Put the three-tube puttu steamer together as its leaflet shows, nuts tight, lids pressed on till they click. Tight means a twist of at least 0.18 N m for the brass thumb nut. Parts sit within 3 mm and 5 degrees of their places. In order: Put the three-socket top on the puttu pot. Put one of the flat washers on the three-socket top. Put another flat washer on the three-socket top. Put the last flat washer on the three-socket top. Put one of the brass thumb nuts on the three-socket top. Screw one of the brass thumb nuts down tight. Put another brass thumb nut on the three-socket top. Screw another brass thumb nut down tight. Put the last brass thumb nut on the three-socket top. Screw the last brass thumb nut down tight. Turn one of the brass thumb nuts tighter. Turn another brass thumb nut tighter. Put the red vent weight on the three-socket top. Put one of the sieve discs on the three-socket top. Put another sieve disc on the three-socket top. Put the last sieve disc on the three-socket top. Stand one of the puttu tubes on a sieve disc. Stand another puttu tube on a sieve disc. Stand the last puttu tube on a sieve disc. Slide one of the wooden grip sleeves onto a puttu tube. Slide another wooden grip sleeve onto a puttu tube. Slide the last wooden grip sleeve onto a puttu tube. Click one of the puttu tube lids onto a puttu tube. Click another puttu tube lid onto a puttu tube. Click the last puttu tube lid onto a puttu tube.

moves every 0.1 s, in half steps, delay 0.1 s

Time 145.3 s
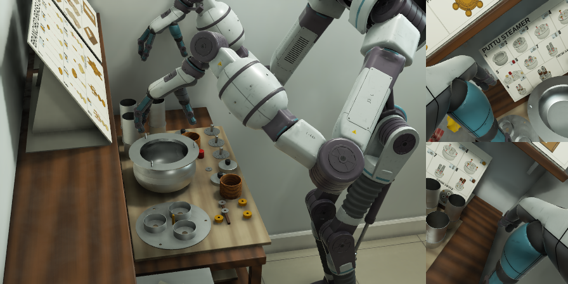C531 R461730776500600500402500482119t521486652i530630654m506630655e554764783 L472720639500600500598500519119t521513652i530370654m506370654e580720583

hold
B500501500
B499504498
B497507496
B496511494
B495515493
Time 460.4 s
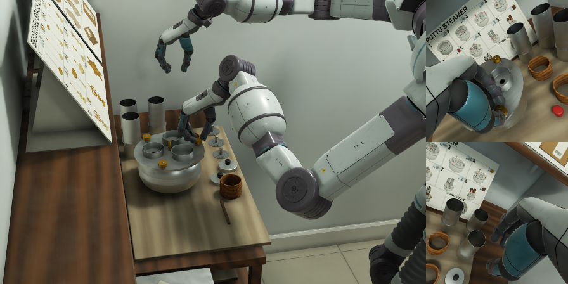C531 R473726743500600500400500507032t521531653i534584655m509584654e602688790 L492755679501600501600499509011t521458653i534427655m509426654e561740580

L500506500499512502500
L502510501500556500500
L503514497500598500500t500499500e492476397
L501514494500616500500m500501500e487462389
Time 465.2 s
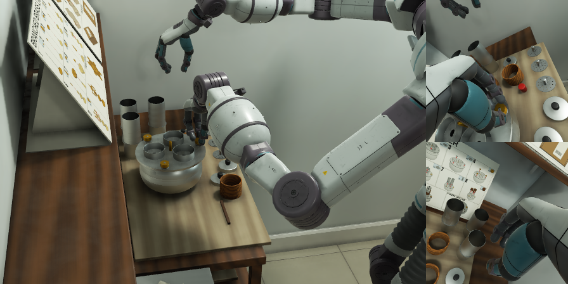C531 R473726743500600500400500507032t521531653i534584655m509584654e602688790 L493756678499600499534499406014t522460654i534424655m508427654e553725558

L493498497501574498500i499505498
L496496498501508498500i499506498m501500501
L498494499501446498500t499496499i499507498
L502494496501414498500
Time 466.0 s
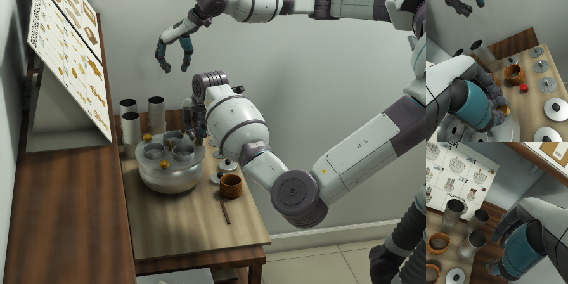C531 R473726742500600500400500507032t521531653i534584655m509584654e602688790 L493754678501600500565499424007t521456653i533429653m509427655e556730559

L502502505498386504500t500501500i500499501
L504506506498380504500i500498501
L504508506497396503500i500498501
L502506505497440503500i500498500
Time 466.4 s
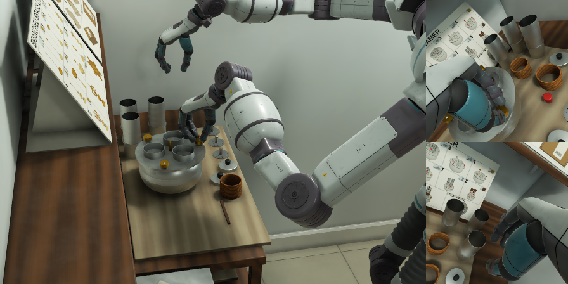C531 R473726742500600500400500507032t521531653i534584655m509584654e601688790 L493755678501600502600499492009t520457653i533428655m509427655e561739576

Lt502501501
L500506500t502501500
Lt503500500
L500506500498506499500m499500499
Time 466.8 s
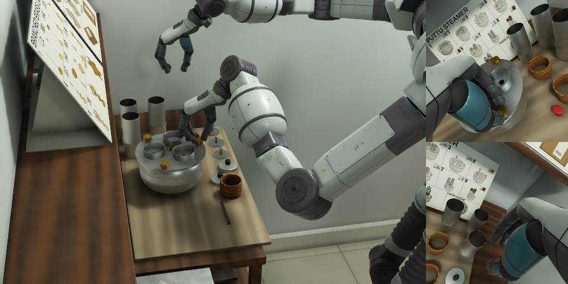C531 R473726742500600500400500507032t521531653i534584655m509584654e602688790 L493755678500600501600500509010t520457653i533427655m509427655e561740579

L502508501498544499500
L503512499498590499500e493476404
L502512495500616500500t502501501e488462387
L500512491503618499500i500501500
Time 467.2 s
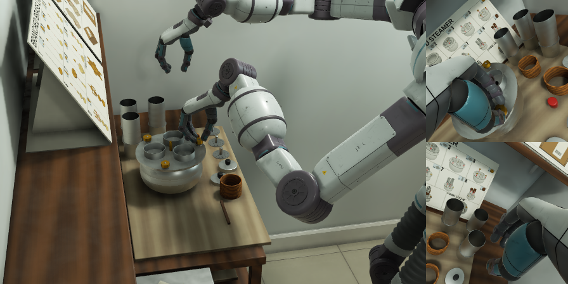C531 R473726743500600500400500507032t521531653i534584655m509584654e602688790 L493755679500600498595500470010t522456653i534426655m508426654e559735566

L499512493503610497500t500502501m501501500
L498512495503602497500t499503501i500503499
L497512497502598496500i500504499
L495510496502596496500t498504501m500502500
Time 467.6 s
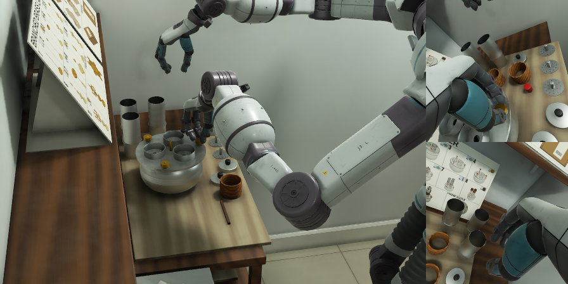C531 R473726743500600500400500507032t521531653i534584655m509584654e602688790 L493755678499600499549499413010t523456653i534425655m509425655e554725556

L495506496502596496500t498504501i499504499m500503500
L497504497503574497500
L499500497501508498500t498503500i499504499e515532520
L502496496499442497500t498501500i499505499e550576512
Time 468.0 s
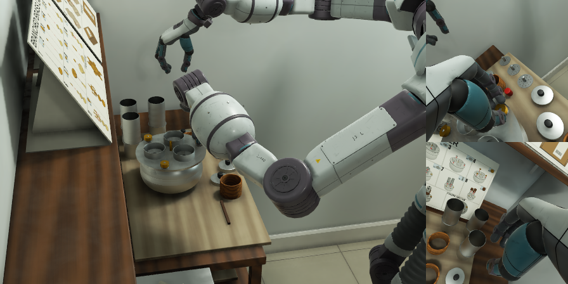C531 R473726743500600500400500507032t521531653i534584655m509584654e602688790 L493755678499600500496500400013t522459654i534425655m509427655e550722560

L503496497501406498500t499499500e558580502
L503494497499400502500t500498499i499503499m500500499
L503498499499400502500
L503502503499394502500t501498500i499501500
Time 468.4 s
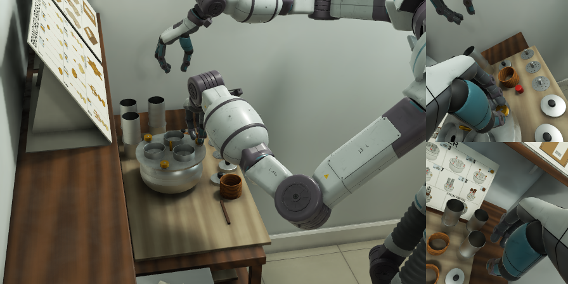C531 R473726742500600500400500507032t521531653i534584655m509584654e602688790 L493754677501600500554499416010t521458653i533429654m509427654e560735561

L502502505499386502500i500498500
L503506508497380503500i501496501
L504510506497382503500i501495501m500499501
L503514503497452503500i501495502
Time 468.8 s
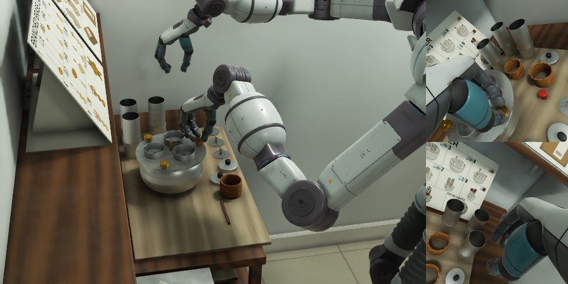C531 R473726742500600500400500507032t521531653i534584655m509584654e602688790 L494754678501600501598499480008t521457654i533430654m509427654e566744578

L500514500497546503500
L496514494497606501500
L495512491500618500500i500501500
L494512493501614498500m500502499
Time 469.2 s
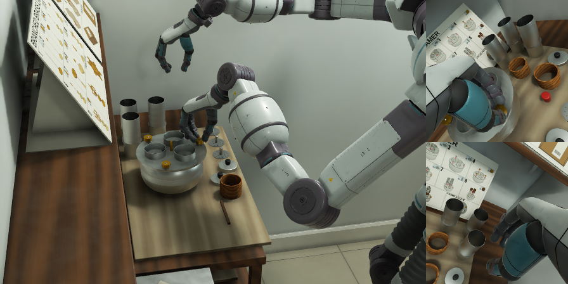C531 R473726743500600500400500507032t521531653i534584655m509584654e602688790 L494755678500600499588500452011t523457654i534425655m509426655e563740567

L495510496501608498500t498500499
L495508496501602498500t498499499i499504499
L495506496503600497500t498498499
L495502496503600497500i499505498
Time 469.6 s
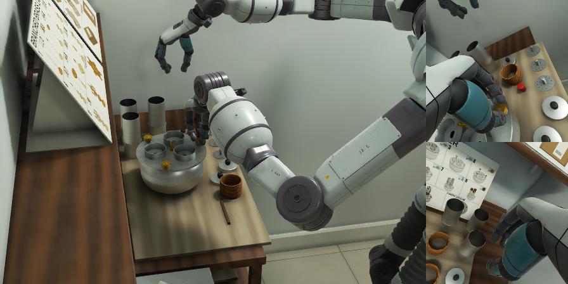C531 R473726743500600500400500507032t521531653i534584655m509584654e602688790 L493756678499600498533499405014t522459653i534424656m509427654e556730561

L495498496502566496500t498497499e464454512
L497494497501494498500i499506498m499502500
L499492497501434498500t498496499
L503496497500408500500i499506498m499500500
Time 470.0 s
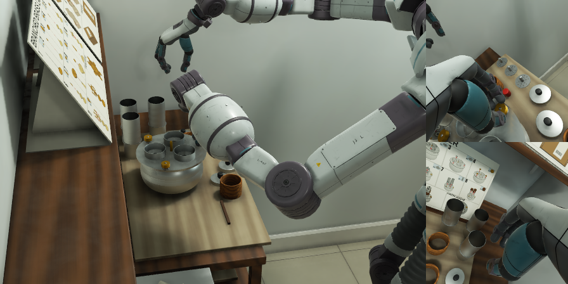C531 R472726743500600500400500507032t521531653i534584655m509584654e601688790 L493755678500600499509499400010t520458653i534426654m509428654e553726559

L503496499500406500500t501500500i499504499m501499500
L504500502499404502500m501499500
L501500503499398502500t501501501
L502500505499392502500i499502500
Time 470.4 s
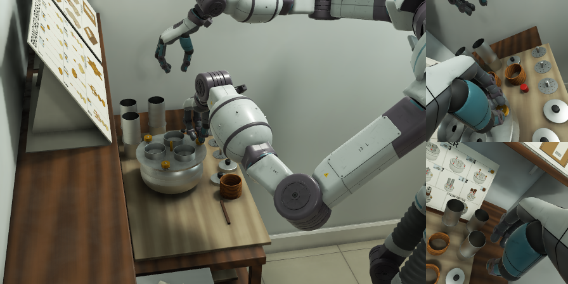C531 R473726742500600500400500507032t521531653i534584655m509584654e602688790 L494754678501600500568499427008t521457653i534429654m509427654e559733561

L502504505499384502500i499501500
L502508505498380504500i500498501
L503512503497442503500i501497501e508518554
L503514503497538503500i501496501e492488464
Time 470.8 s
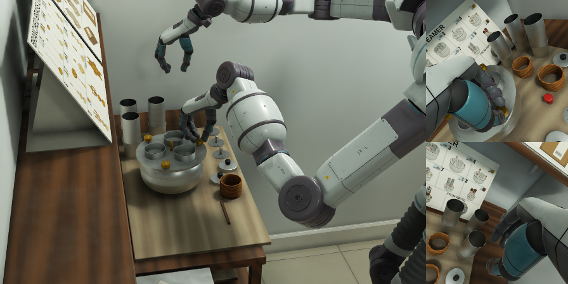C531 R473726742500600500400500507032t521531653i534584655m509584654e601688790 L494755678501600502600499496009t520457653i533429654m509427654e563741577

L497514497497600503500t502501500e482464404
L497514492500616500500
L497512492501612498500
L495512496501604498500
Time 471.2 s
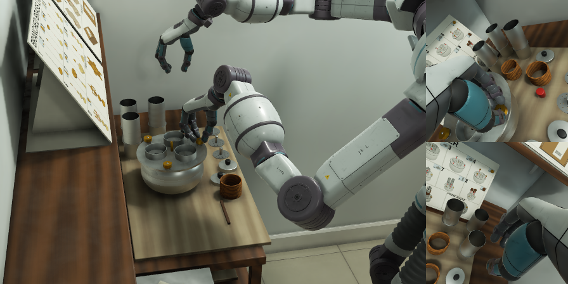C531 R473726742500600500400500507032t521531653i534584655m509584654e602688790 L494755678500600499578499438010t523456653i534425655m509426655e558732560

L495512496503598499500i500502499
L494510495503596497500t498502500m500501500
L494506493502596496500t498501500i500502499
L494502495501584498500t497502500
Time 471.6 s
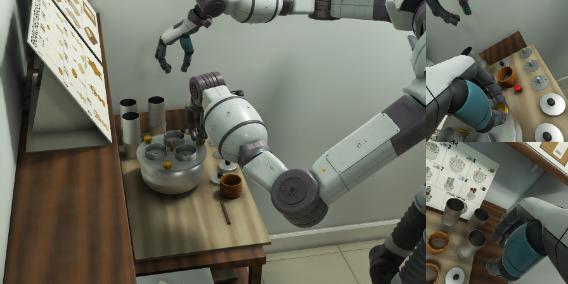C531 R473726743500600500400500507032t521531653i534584655m509584654e602688790 L493755678499600499522499402011t523457653i534424655m509426655e552723558

L496498498501524498500i499504499m500502499
L498496499501458498500i499505499
L503494497500418500500t500499500i499505499
L503494497500408500500m500499500
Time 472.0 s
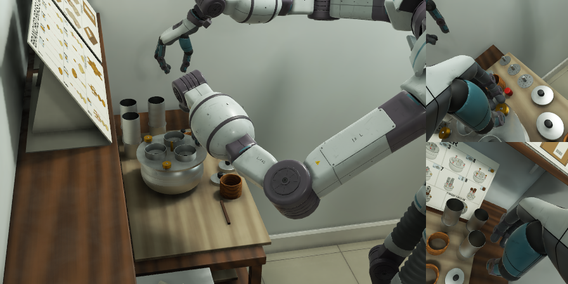C531 R472727743500600500400500507032t521531653i534584655m509584654e601688790 L493755678500600499517499402012t520459653i534426655m509428654e552724557

L503498499502404501500t501499500i499503499
L503500503501400503500i499501500
L504500506499394502500
L504500506497388501500i500499500
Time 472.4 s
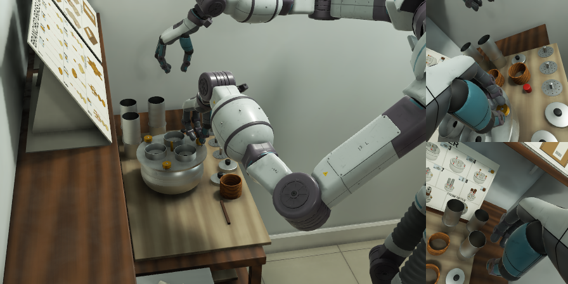C531 R473726742500600500400500507032t521531653i534584655m509584654e602688790 L493754678501600500575499434010t521458653i533429654m509427654e558732560

L502506505497382503500i501498500
L502510505497390503500
L502506505497430503500
hold
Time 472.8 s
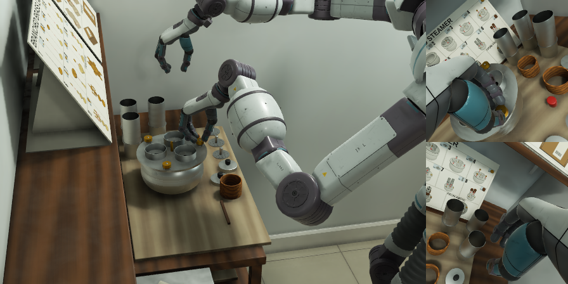C531 R473726743500600500400500507032t521531653i534584655m509584654e601688790 L494755678501600502600499504010t520458653i534427654m509427654e561740578

Lt502500501
L500504500497500501500t503500501
hold
L502508501498536499500
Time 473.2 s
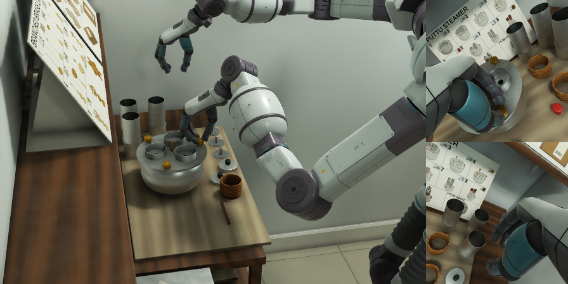C531 R473726742500600500400500507032t521531653i534584655m509584654e602688790 L494755678500600501600500509010t520457653i534427654m509426654e561740579

L503512499498584499500t503500500e493478409
L502514495500614500500m500501500e490464383
L502512492503618499500e487456395
L499512493503612497500
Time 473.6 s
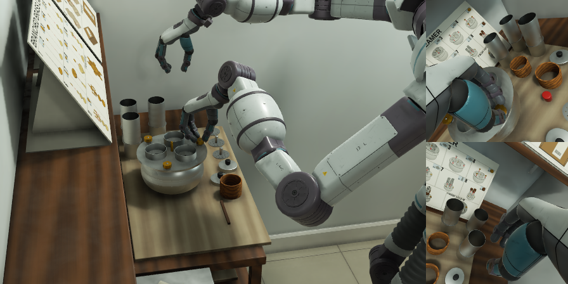C531 R473726743500600500400500507032t521531653i534584655m509584654e602688790 L494755678500600498589500454010t524456653i534426654m509425655e558733562

L497510497503604497500t499501501m500503500
L497510497503598497500t498501500i499503500
L497508497503596497500
L497504497502596496500t497499499i499503500
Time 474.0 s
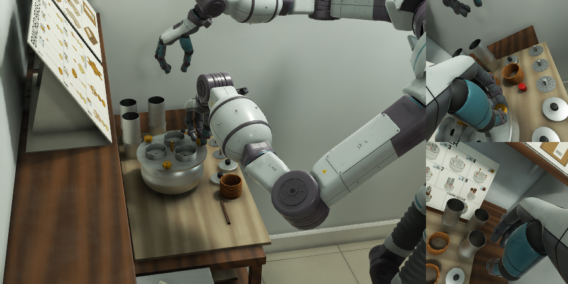C531 R473726743500600500400500507032t521531653i534584655m509584654e602688790 L494756678499600499537499407013t523459654i534425655m509426655e553723555

L495502498501584498500
L498498499501522498500t498498500m500502499e504516524
L501496498501452498500t499498500i499504499m500502499e546572515
L503496497501410498500t499497500m500500499e558582502
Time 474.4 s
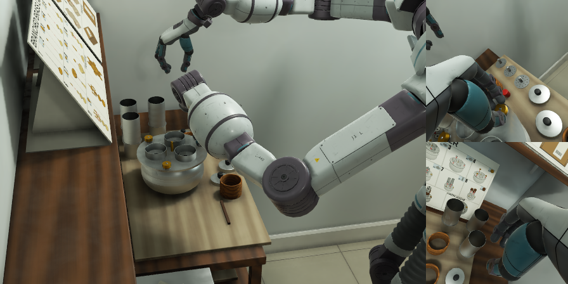C531 R472726743500600500400500507032t521531653i534584655m509584654e602688790 L494755678500600500504500400011t521459653i534426655m509427655e553726560

L503496497500400500500
L501496498499400502500
L503502503497396501500t501500500i500500499
L502502505497388501500t501501500i500498500
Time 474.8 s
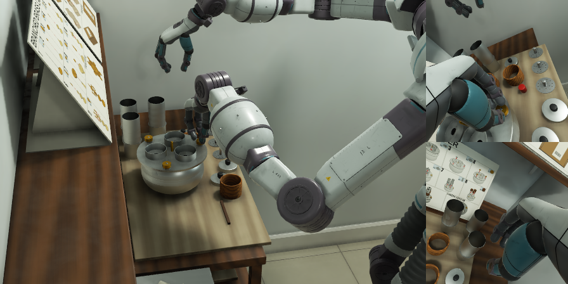C531 R473726742500600500400500507032t521531653i534584655m509584654e602688790 L494754677501600500566500425008t520456653i533429654m509426654e561737562

L504504506497380503500i500499500
L504508506497376503500m500500501
L504510506497434503500
L503514503497530503500
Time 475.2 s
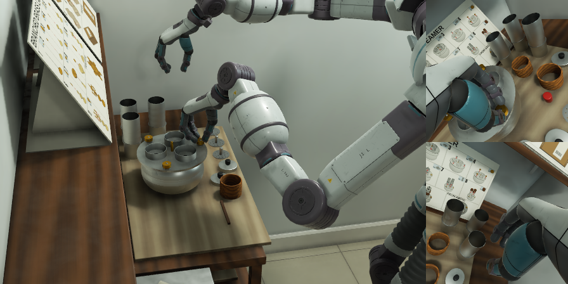C531 R473726742500600500400500507032t521531653i534584655m509584654e601688790 L494755678501600502600499496010t520457653i533427654m509426655e566745579

L498514495497598503500
L498514490500620500500t501500500
L497514492501616498500i501500500m500501499
L497512497501608498500
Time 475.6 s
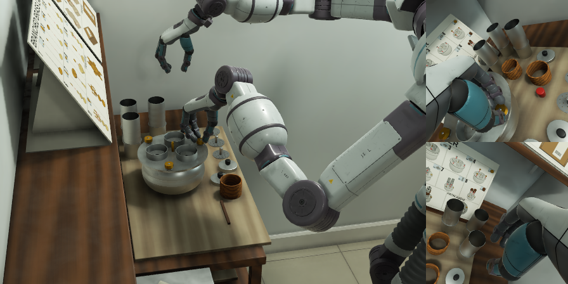C531 R473726742500600500400500507032t521531653i534584655m509584654e602688790 L494755678500600499579500438012t522458653i534424655m509426655e562737563

L497512497501602498500i500503500
L497508497502600496500i499504500
L496504494502600496500
L495502496502578496500i499506498e472474531
